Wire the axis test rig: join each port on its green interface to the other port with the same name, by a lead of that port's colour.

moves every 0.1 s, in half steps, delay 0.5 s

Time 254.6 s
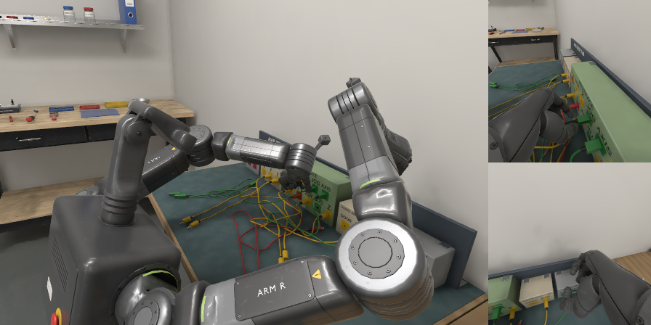C521 R581565420506585552599500490014t517526606i517567608m506544574r490541566l478539560e545561328 L551605480549582531553500415008t516470624i516438625m507457570r490459563l479461558e468569470

L497496500
hold
hold
hold
L510510507t500499500i500502500
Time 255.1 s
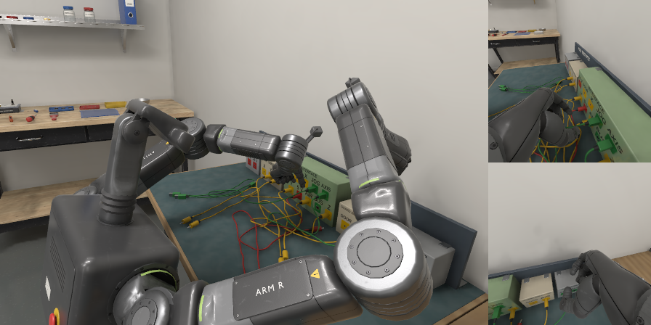C521 R581565420506585552599500490014t517526606i517567608m506544574r490541566l478539560e545561328 L545600476549582531553500415014t515474625i515433626m506457573r490459566l478461559e464565471

L520522513
L529534518i500501500
L528536516t500497500i500504500
L519532512t500495500i501506500
L510526507t500495500i501507500
L502512504498500499500t500495500i501507500
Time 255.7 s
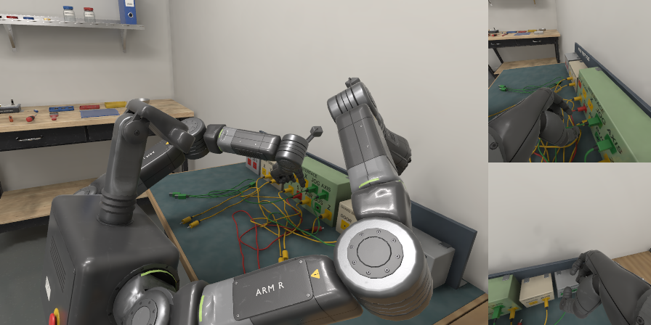C521 R581565420506585552599500490014t517526606i517567608m506544574r490541566l478539560e545561328 L546600477549582531553500415013t515473625i515433626m506457574r490459566l478461559e465565471

L500504503t500495500i501506500
Lt500495500i501507500
Lt500495500i501506499
Lt500495500i500502499
Lt500494498i501509497
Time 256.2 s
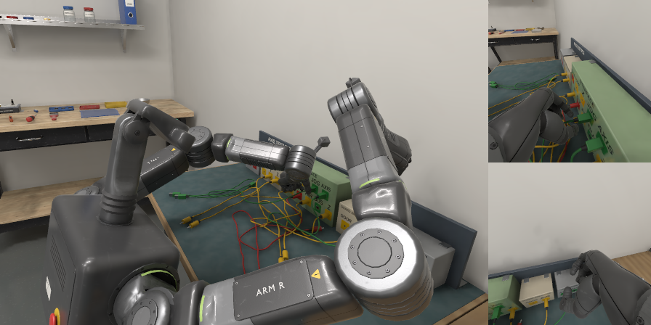C521 R581565420506585552599500490014t517526606i517567608m506544574r490541566l478539560e545561328 L552608480548582531553500415007t515469625i516438626m506457574r490459566l478461559e469571470

Lt502483493i503520492m500500497r500500498l501499498
Lt503474488i505530487r500500497
Lt504472487i506531485m500500497l501499497
Lt503473487m500500497r500500497
Lt503474489i505527487m500500497r500500497l500500498
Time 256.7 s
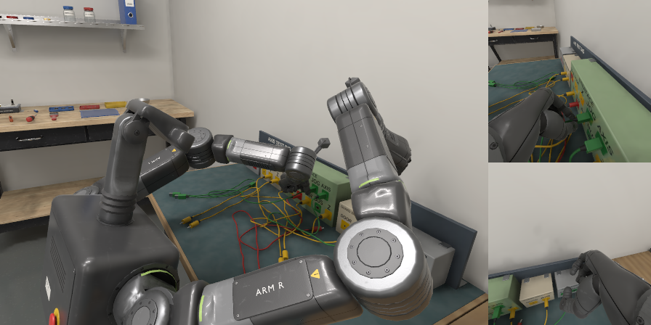C521 R581565420506585552599500490014t517526606i517567608m506544574r490541566l478539560e545561328 L552609480549582530553500415000t515463625i517446626m506457574r490459566l478461559e469572470

L499496502m500500497l500500498
L499496504t504472487i506529485m500500497r500500497l500500498
L501496506t504471487m500500497l500499498
L505494506m500500497r500499497l500499498
L509494505m500500497l500499498
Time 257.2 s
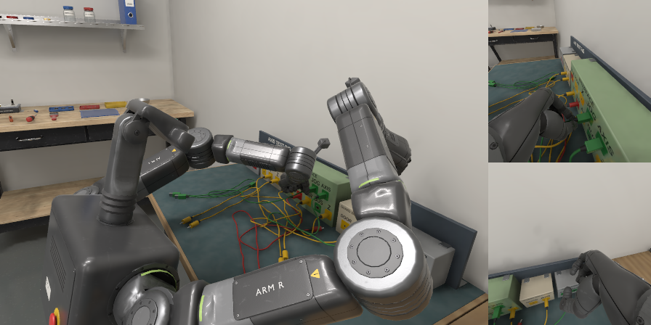C521 R581565420506585552599500490014t517526606i517567608m506544574r490541566l478539560e545561328 L552609480549582530553500415000t515462624i517449626m506456571r490459562l479460556e469572470

L512494504e510514493
L515494507m500499498r500499498l500499498e510516493
L517494508e513520493
L515490507e510514493
L513490510e508518499
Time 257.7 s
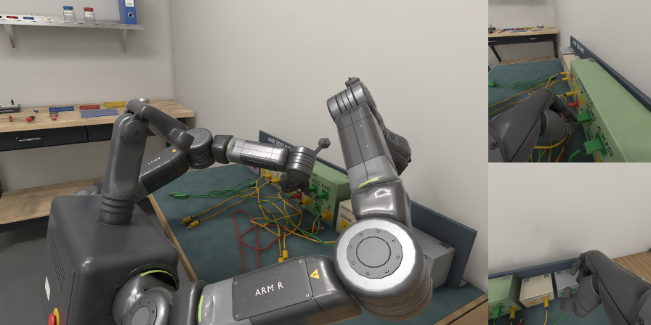C521 R581565420506585552599500490014t517526606i517567608m506544574r490541566l478539560e545561328 L553609481548582530553500415000t513461624i517449625m506456565r490459558l478459553e469572470

hold
L515490507
L515490504502502497500
L515492504
L515494507
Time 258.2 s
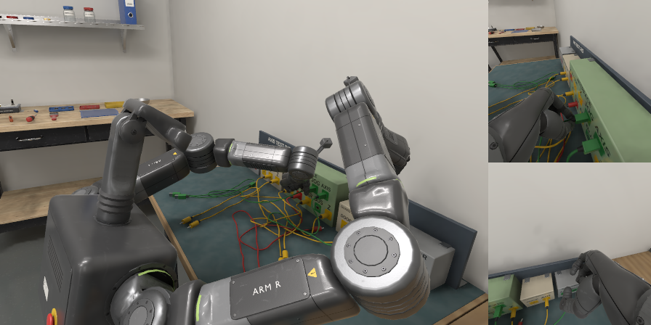C521 R580565420506585552599499490014t517526606i517567608m506544574r490541566l478539560e545561328 L553610481547583530554500416000t510459623i516448626m506455563r490458556l478458551e471575469

L514496508
L514494508
L514492508
hold
hold
hold
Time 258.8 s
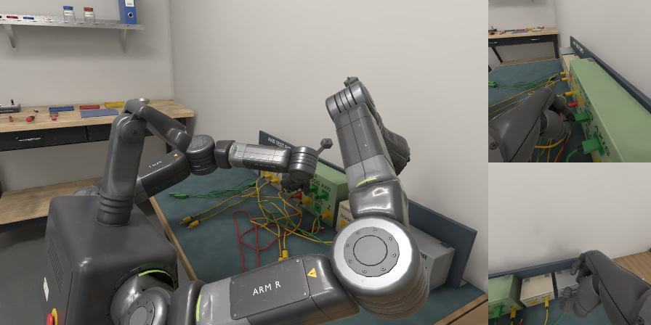C521 R580565420506585552599499490014t517526606i517567608m506544574r490541566l478539560e545561328 L554610481547583530554500416000t510458623i516448626m506455563r490458556l478458551e472577469

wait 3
L505492504t508478490i505527487m500500501r500499501l500500501
L496492499t506491496i502512494m500501505r500502502l500500503
L494492498t505507500i499494499m500499507r500501505l500501505
L492488497t505503502i500497500m500501509r500502509l501502504
L485470493t504508502i499491500m500502505l501501503
L473456489t502512501i499487499m500501504l500500502
L459450481t500510500i499487499l500500502e480464507
Re502502504 L454456477i499493500e474454505
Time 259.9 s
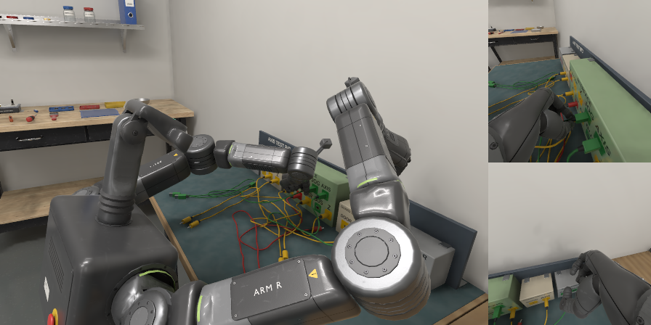C521 R581565420506585552599500490014t517526606i517567608m506544574r490541566l478539560e545561328 L553610481548582530553500415000t511459623i516448626m506456564r490458557l478458552e471577471

L467470484i500500501l500500501e483464499
Ll500500501e494486498
L496500499i500502500
Ll501501502
hold
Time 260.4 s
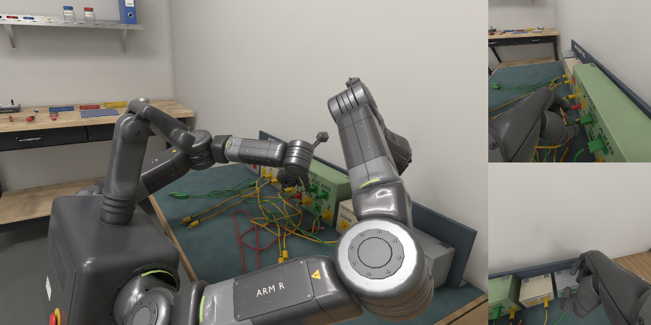C521 R581565420506585552599500490014t517526606i517567608m506544574r490541566l478539560e545561328 L550603478549582530553500415012t516472625i515433625m506457574r490460566l478460557e468573472

hold
hold
hold
hold
R480492490 L476488494e488482503
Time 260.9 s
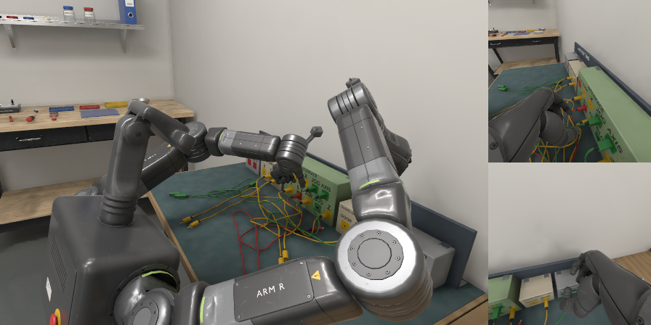C521 R581565420506585552599500490014t517526606i517567608m506544574r490541566l478539560e545562328 L546600477548582530553500415014t515474625i515433625m506457574r490460566l478460559e465568473

R462488481 L452476493e465462513
R447482474 L420460502500504500500e429434526
R448484475 L399456516499508502500e403420531
R467488484 L383452531498514503500e376416536
R486494495 L378452537496518505500e367440544
L377452542495522506500e362470555
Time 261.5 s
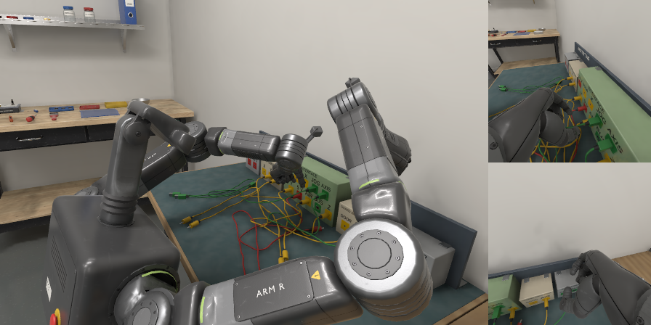C521 R581565420506585552599500490014t517526606i517567608m506544574r490541566l478539560e545561328 L545600476548582530553500415014t515474625i515433625m506457574r490460566l479461560e465567473

L377452542497524508500e362496558
L377450542498526506500e360510551
L377448542498526506500e364528549
L377448542498526506500
L378450540498524506500
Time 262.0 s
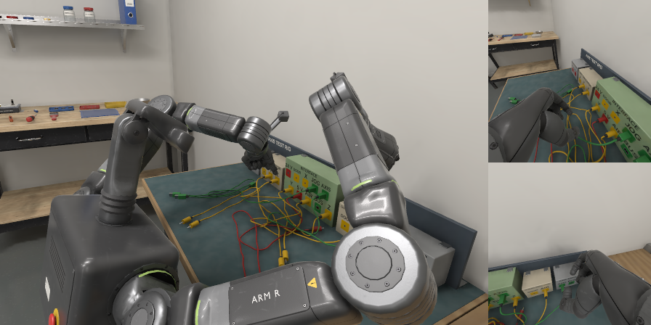C521 R572562415506585552599499489014t517526606i517567608m506544574r490541566l478539560e543560323 L521590480550582526545500411014t515474625i515433625m506457574r490460566l479461560e440550481

L381452540498522506500
L388452537500520507500
L403458531501518506500
L418464525500512503500
L435474518500508503500e462536506
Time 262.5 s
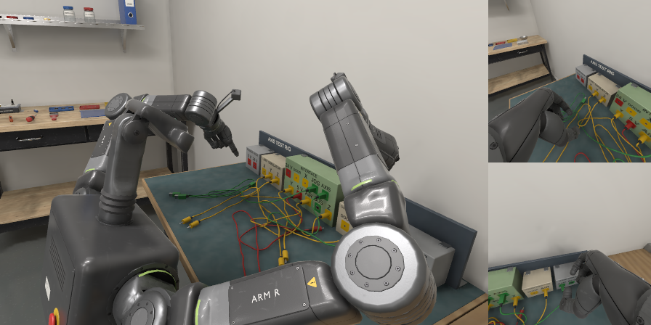C521 R572562415506585552599500490014t517526606i517567608m506544574r490541566l478539560e543560323 L492578490550585513525500403014t515474625i515433625m506457574r490460566l479461560e406553494

L453480515e476526504
L474488508499502502500
hold
hold
hold
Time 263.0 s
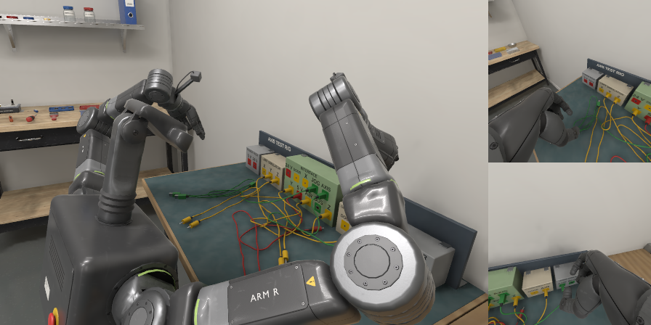C521 R572563415506585552599500490014t517526606i517567608m506544574r490541566l478539560e543560323 L466568498549587504509500400014t515474625i515433625m506457574r490460566l479461560e382565497

hold
hold
hold
R500498497 L500498497
hold
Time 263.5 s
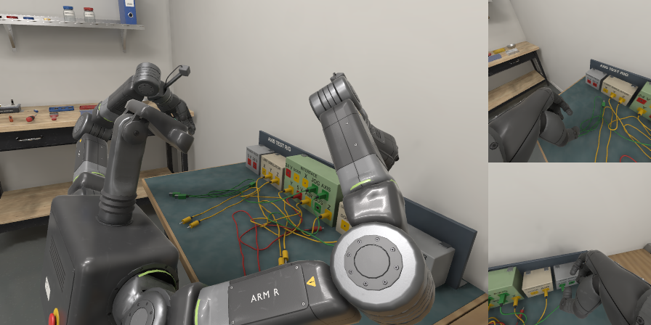C521 R572563416506585552599500490014t517526606i517567608m506544574r490541566l478539560e543560324 L460565501548588503507499400014t515474625i515433625m506457574r490460566l479461560e379568498

L500498497
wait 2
L500498497 B500502500
B500507499
B499515497
B498523495
R492496504500498500500 B498531494
B498538494
R497498500500500500500 B498545492
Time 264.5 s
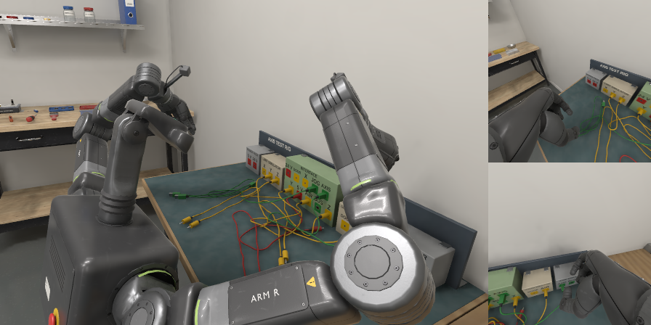C521 R572563415506585552599500490014t517526606i517567608m506544574r490541566l478539560e543560324 L460565501548588503507499400014t515474625i515433625m506457574r490460566l479461560e379568498

B497552491
B497557489
B497562489
B497565488
B496570487
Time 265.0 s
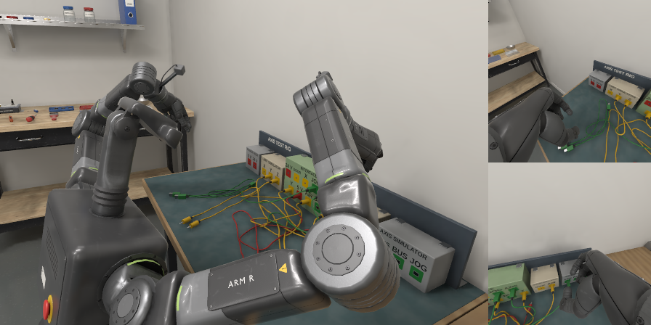C521 R564563422506585552599500489014t517526606i517567608m506544574r490541566l478539560e534560331 L454565509548588502506499400014t515474625i515433625m506457574r490460566l479461560e373568508

B496573486
B496573487
B496574487
B496575486
B497574486
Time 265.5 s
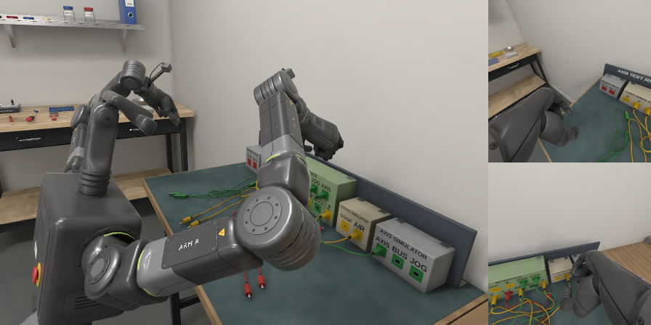C521 R549563437508585552599500485014t517526606i517567608m506544574r490541566l478539560e513561349 L442565528548588500503499400014t515474625i515433625m506457574r490460566l479461560e358568532

B497572487
B497569488
B496566488
B497561489
B497556490
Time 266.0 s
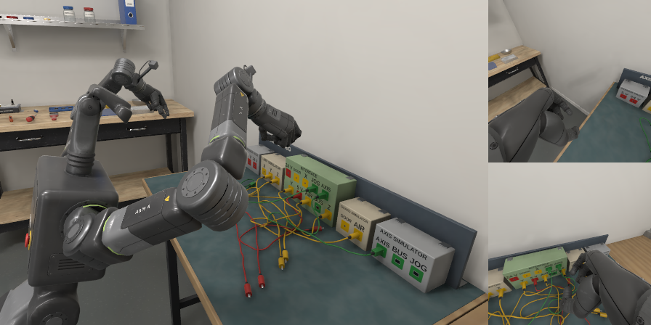C521 R525563462511585551598500480014t517526606i517567608m506544574r490541566l478539560e488561373 L423565558548588498497499400014t515474625i515433625m506457574r490460566l479461560e342568564

B497550491
B497543492
B498537493
B499529494
R500498497 B499522496
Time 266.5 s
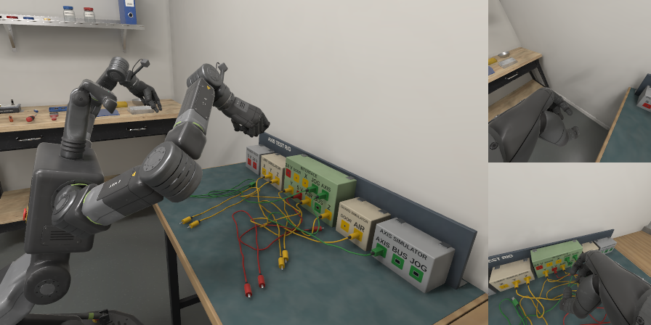C521 R508563482513585550597500476014t517526606i517567608m506544574r490541566l478539560e465561397 L410566583548588496493499400014t515474625i515433625m506457574r490460566l479461560e328568594

B499514497
hold
hold
hold
hold
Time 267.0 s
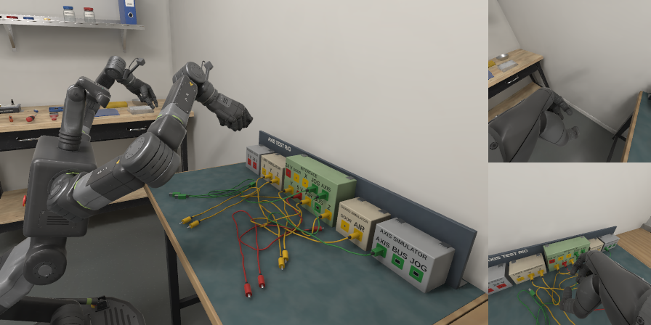C521 R496563497514585550596500473014t517526606i517567608m506544574r490541566l478539560e452561412 L401566600548588494490499400014t515474625i515433625m506457574r490460566l479461560e320568612

hold
hold
hold
hold
hold
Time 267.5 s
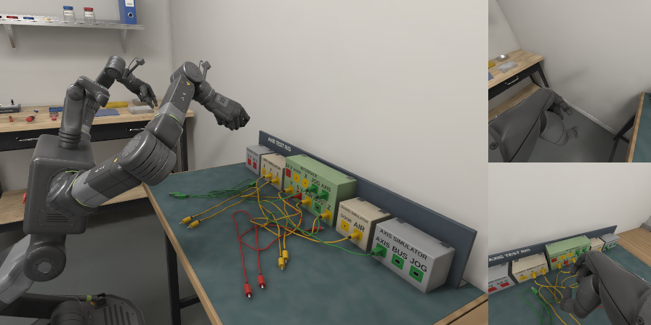C521 R494563500514585550596500472014t517526606i517567608m506544574r490541566l478539560e449561414 L399565603548588494489499401014t515474625i515433625m506457574r490460566l479461560e319568615

Rt501500501i500501502
Rt501494509i498508511
Rt502480517i497523517
Rt501470515i498530513
Rt498470507i500524505
Ri501515499
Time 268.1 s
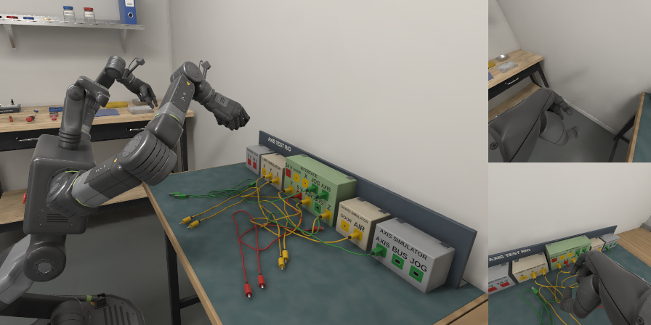C521 R494563500514585550596500472014t517526606i517567608m506544574r490541566l478539560e449560415 L399565603548588494489499401014t515474625i515433625m506457574r490460566l479461560e319568615

Rt497491498
hold
hold
hold
hold
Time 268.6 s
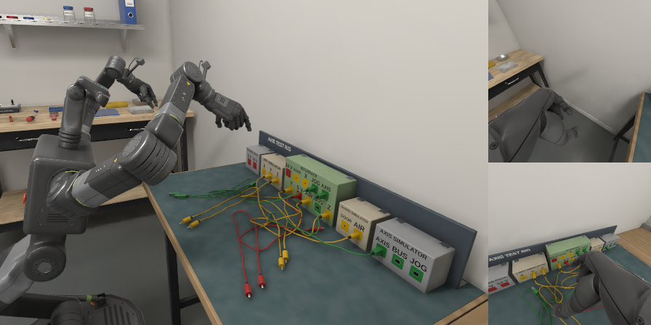C521 R494563500514585550596500472065t517493624i515601625m506544574r490541566l478539560e449561415 L399565603548588494489499401014t515474625i515433625m506457574r490460566l479461560e319568615

R501518506500502500500t500510502i500497501
R503542512501504498500t500515502i500491502
R507572520501510496500t500517501i500488501
R509590527502514494500t500512500i500490500
R510606533502518494500t500511500e521526516
R510614536502520494500t500513500i500493499e522522527
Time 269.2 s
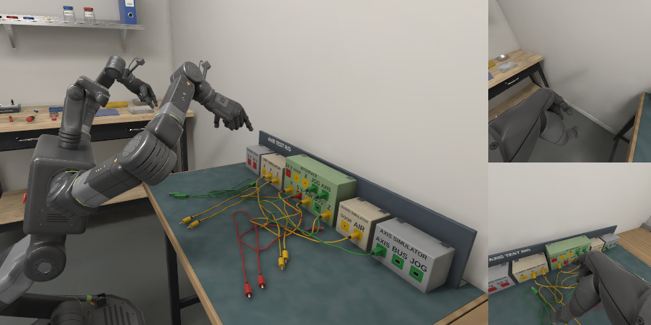C521 R494563500515585550596500472071t515488623i515605624m506544574r490541566l478539560e449561415 L399565603548588494489499401014t515474625i515433625m506457574r490460566l479461560e319568615

R512616540500522493500t500514500i500490500e525522542
R514614544500522493500t500511500i500489500e529524558
R516610548500522493500t500509500i500488500e530528569
R518594549500520493500t500506500i500488500e527528569
R517582546500516493500t500502500i500489500e523528571
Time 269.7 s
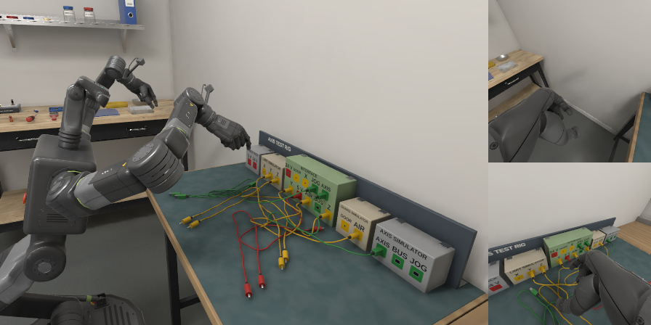C521 R497583506523584549593497462042t515510624i515590626m506544574r490541566l478539560e453566416 L399566603548588494489499401014t515474625i515433625m506457574r490460566l479461560e319568615

R515564542501512496500t500502500i500494500e516520561
R512548534t500503499i500496499l501500499
R510532526501504498500t501512497i501490497m500500498r500500497l501500498
R506516512t500499500i499500500m500500501r500499500l501500500
Rt500497501m500500501l500500501
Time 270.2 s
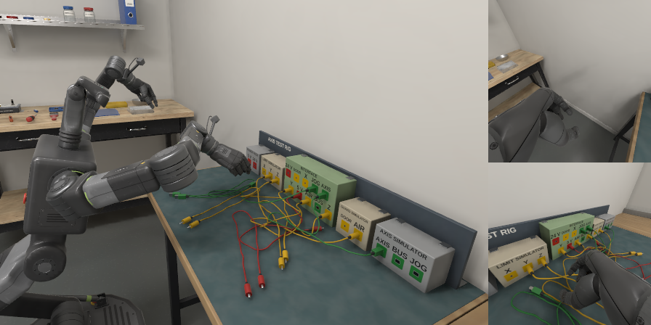C521 R501608517535583544585492448018t515525625i515573626m506544574r490541566l478539560e460572430 L399566604548588494489499401014t515474625i515433625m506457574r490460566l479461560e319568615

Rl500500501
R500498497
hold
hold
hold
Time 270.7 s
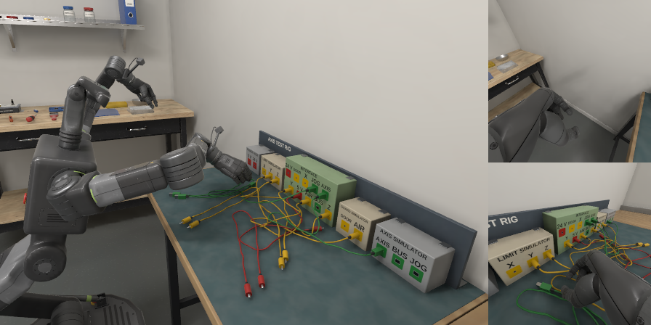C521 R504619525540581542581490443005t516533623i516562624m506544573r491540565l479539559e463576440 L399566604548588494489499401014t515474625i515433625m506457574r490460566l479461560e319568615

hold
R510506520
R523516543
R530534556
R528542552
R518544532500500500500e502522540
R507536513
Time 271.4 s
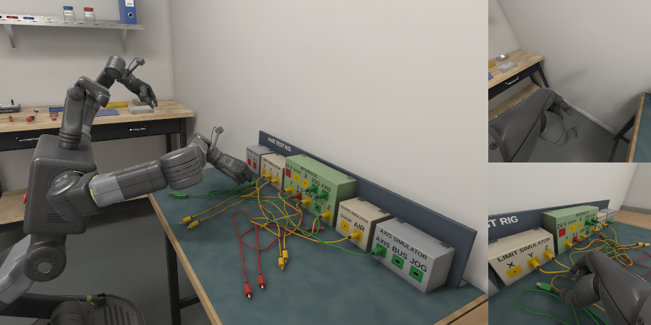C521 R504619525540581543581490443013t515527624i515567625m506544574r491540566l479539560e463576440 L399566604548588494489499401014t515474625i515433625m506457574r490460566l479461560e319568615

R502520501
hold
hold
Rt498502500i500497500
Rt498504500i500495500
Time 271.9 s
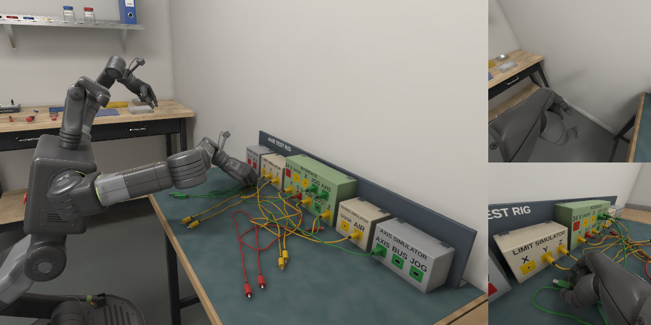C521 R510628536539582542581491443013t515527624i515567625m506544574r491540566l479539560e464581452 L399566604548588494489499401014t515474625i515433625m506457574r490460566l479461560e319568615

Ri500494500
Rt498504500i501494500
R501506496t498504500i501494500
Rt498504500i500499500
Rt498505500i500500499
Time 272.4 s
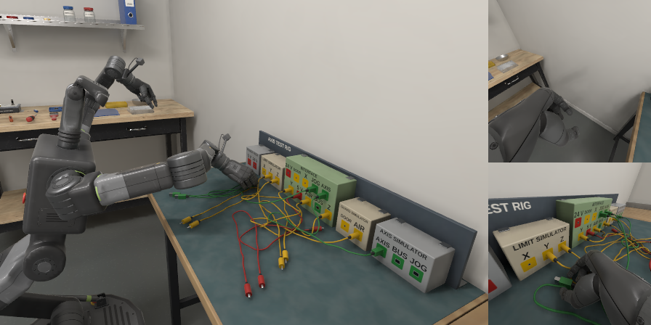C521 R510629536539581543581491443012t517529624i515567626m506544574r491540566l479539560e464582453 L399566604548588494489499401014t515474625i515433625m506457574r490460566l479461560e319568615

Rt498505500
Rt498506499
Rt498505498i501494499
Rt499514495i502485496m500500497r500501498l500500498
Rt500522491i504477491r500500497
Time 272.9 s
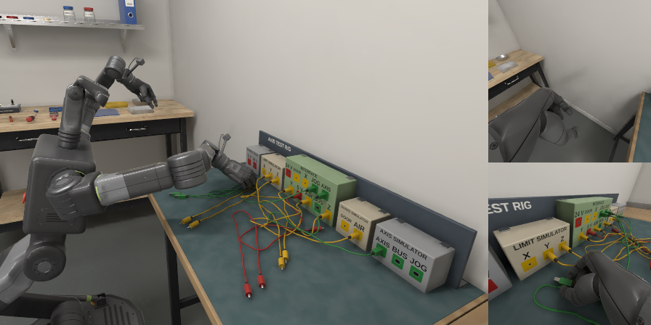C521 R510630536539581543582491443005t517533625i516561626m506544574r491540566l479539560e464582453 L399566604548588494489499401014t515474625i515433625m506457574r490460566l479461560e319568615

Rt500525490i504476490m500500497l501500497
Ri504476490m500500497r500500497
Rm500500497r500500497l501501497
Rm500500497
Rm500500497r499500497l500500498
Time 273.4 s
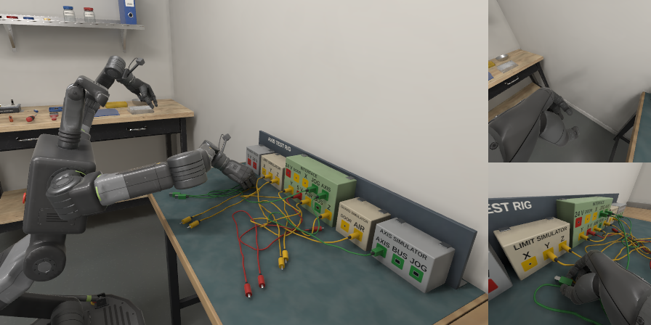C521 R510630537539581543582491443003t518535625i516561626m506544574r491540566l479539560e464582453 L399566604548588494489499401014t515474625i515433625m506457574r490460566l479461560e319568615

Rm500500497l500500498
R499494494m500500497r500501497l500500498
R493474492
R484446488m500500497r500501498l500501498
R471418485t501517494i499482493m500501498e489456481
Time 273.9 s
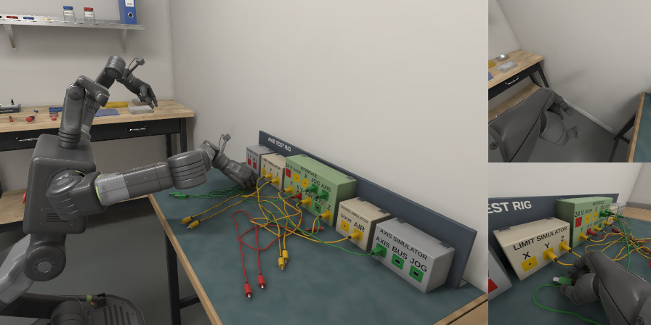C521 R510630536539581543581491443001t518536624i520560626m506544569r491540561l480540555e464582453 L399565604548588494489499401014t515474625i515433625m506457574r490460566l479461560e319568615

R455408480t501511497i498489496m500501498r499501499e486450482
R439406478l500501499e485450481
R431418475r500501499e484456478
R431430475t502515495i502486495r500502499e483458482
R440450476t503517494i503484494
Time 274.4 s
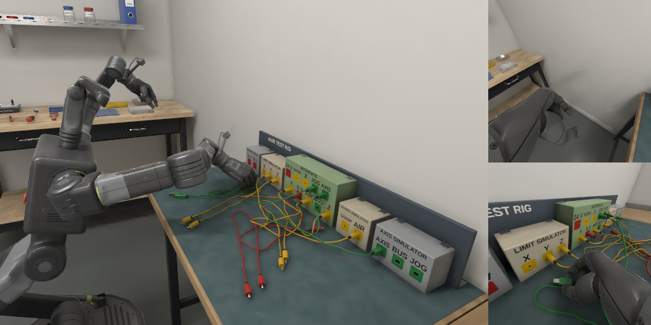C521 R509626536539582542581491443001t515536624i520560626m506544564r491541558l479540552e464580452 L400566604548588494489499401014t515474625i515433625m506457574r490460566l479461560e319568615

R451458482t503519493i503481493
R465472486t503521492i503479492
Rt502514495i501486495
R495496496t502512496i501488496
hold
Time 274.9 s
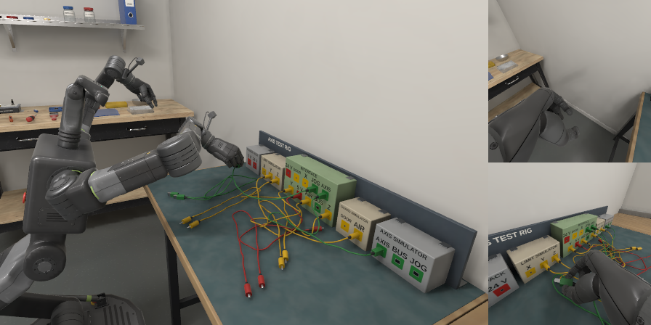C521 R495605531540581543581490443002t514535625i516560626m506545562r490542556l478542551e460569446 L399566604548588494489499401014t515474625i515433625m506457574r490460566l479461560e319568615

hold
hold
hold
B501497500
B502490500
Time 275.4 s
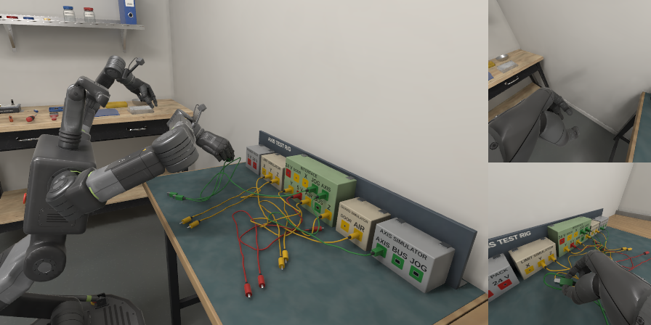C521 R488600528539581542581491443002t514535624i516560626m506545562r490543556l478542551e458565445 L399565604548588494489499401014t515474625i515433625m506457574r490460566l479461560e319568615

B504481500
B505471500
B507463500
B508455500
B510449500
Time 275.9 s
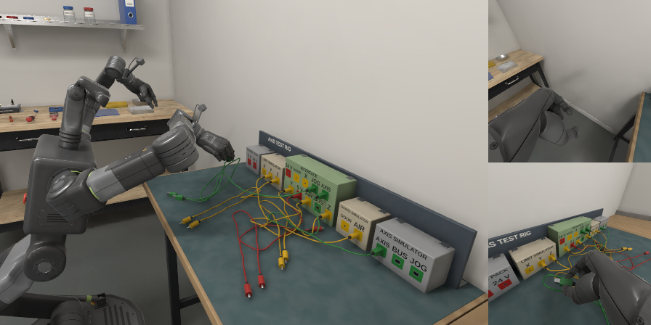C521 R488600528539582542581490443002t514535624i516560626m506545562r490543556l478542551e458565445 L399566604548588494489499401014t515474625i515433625m506457574r490460566l479461560e319568615

B511442500
B512438500
B513433500
B514430500
B514427500
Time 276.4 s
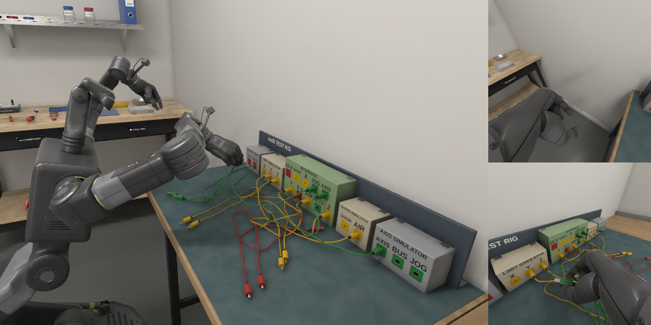C521 R498600516539582542581491443002t514535624i516560626m506545562r490543556l478542551e468566432 L409565591548588494489499401014t515474625i515433625m506457574r490460566l479461560e329567603

B514426500
B514426500
B514428500
B513430500
B512434500
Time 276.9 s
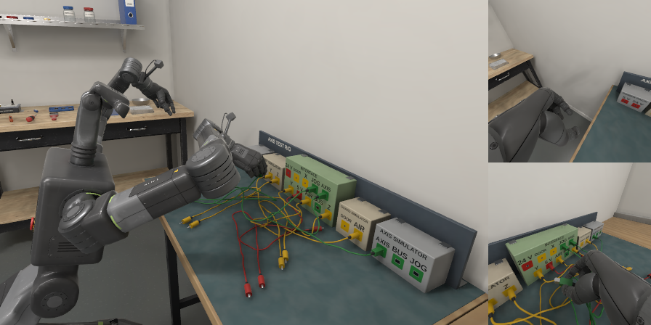C521 R519600491539582542581491443002t515535624i516560626m506545562r490543556l478542551e489565407 L430565566548588494489499401014t515474625i515433625m506457574r490460566l479461560e349568577

B511440500
B511445500
B510450500
Rt500512496 B508458500
B506467500
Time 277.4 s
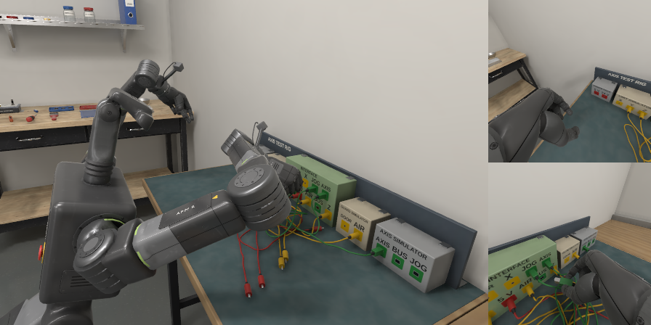C521 R543600461539582542581491443002t515535624i516560626m506545562r490543556l478542551e513565377 L454565536548588494490499401014t515474625i515433625m506457574r490460566l479461560e373568548

B505475500
B503483500
B502492500
hold
hold
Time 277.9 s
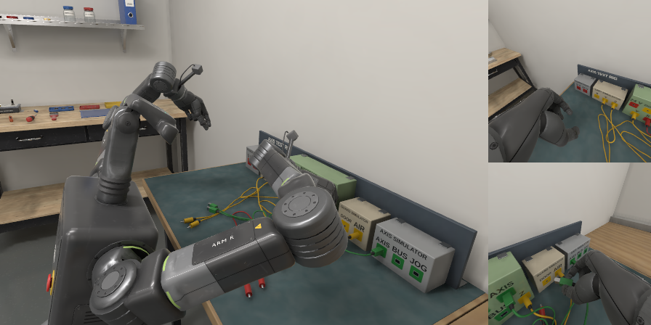C521 R559600440539582543581491443002t515535624i516560626m506545562r490543556l478542551e530565356 L470565515548588494489499401014t515474625i515433625m506457574r490460566l479461560e391568526

hold
hold
hold
hold
hold
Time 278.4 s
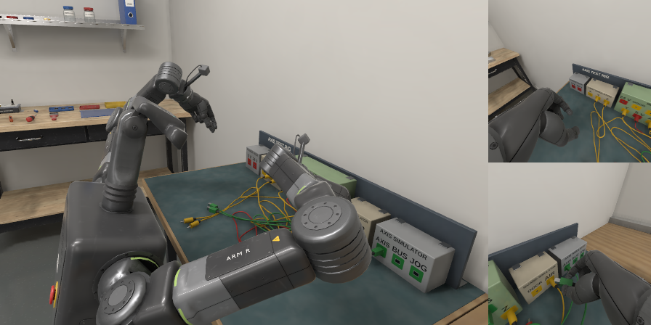C521 R565600433539582543581491443002t514535624i516560626m506545562r490543556l478542551e535565349 L476565508548588494489499401014t515474625i515433625m506457574r490460566l479461560e396568520

hold
R487512490502502501500 L510500490500502500500
R479526479502506504500 L523504483
R483542449507510508500 L540508475500506500500
R499544423510516513500 L549508469501508498500
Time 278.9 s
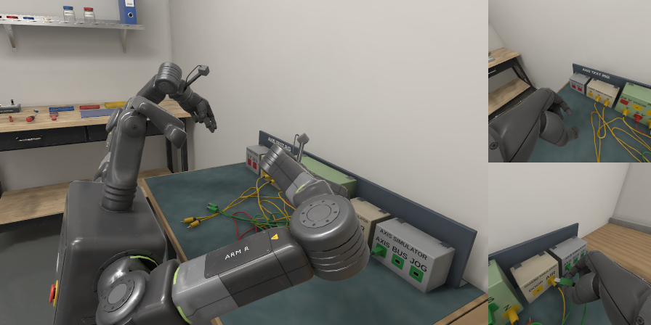C521 R565600433539582542581491443002t514535624i516560626m506545562r490543556l478542551e535565350 L476565508548588494489499401014t515474625i515433625m506457574r490460566l479461560e396568520

R521538395515522517500e506532411 L561510464501510498500
R538526385515526519500t500513496i502487496e498532398 L567512459501512498500
R551520378520530520500e490536389 L574516456501514498500
R554518378520530520500t500512496i501488496e484544389 L576518457500516497500
R556516379521530519500e475540392 L579518457500518497500
R553514382521530516500 L576516457500520497500
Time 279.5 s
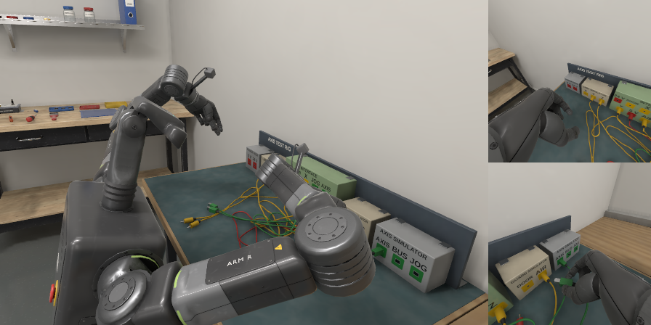C521 R562606428539582543579495439002t514535624i516560626m506545562r490543556l478542551e537569343 L481567506547588493487499401014t515474625i515433625m506457574r490460566l479461560e400566520

R549514391519526512500 L576516457500520497500e554490489
R543512402515522509500 L576516457500520497500e554490489
R535510421512514507500 L575516459500520497500e555494487
R528508441511510506500 L575516459500518497500e558498487
R523512477526504515500 L576520460500518497500e562502485
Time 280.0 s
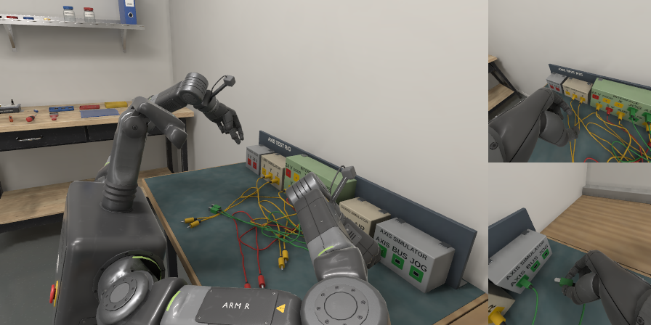C521 R573612400536581547562517423002t514535624i516560626m507545562r490543556l478542551e534578317 L499571496547587488476499403014t515474625i515433625m506457574r490460566l479461560e412562518

R517512513544500524500i502488496 L575516459500518497500e561502484
R514516531560500534500 L571516461498518496500e557502481
R513516533566500536500t500515495i503486495 L567514463500514497500
R511516531570498537500t501517494i503483494 L560514468500512497500
R512516530570498537500t501520493i503481493 L553510470500510497500
